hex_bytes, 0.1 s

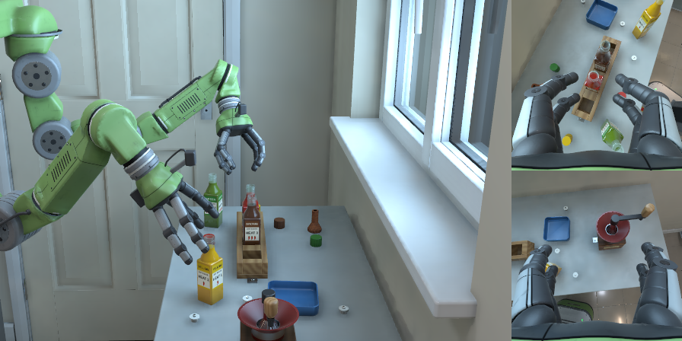R -97 479 1055, 61 79 -4, -6 0 -100, 126, tips 18 -74 147, 18 74 147, -18 74 147, -18 -74 147. L -29 513 1551, 22 80 -56, -93 0 -37, 53, tips 18 34 147, 18 -35 147, -18 -35 147, -18 35 147. Base. Camera 719, 0 32 95, 100 -1 0

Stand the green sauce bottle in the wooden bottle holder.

8008008008008008000008008008008008008008008008008008008007598667A289A7B4705929800800800800800800800800800800800800800800800
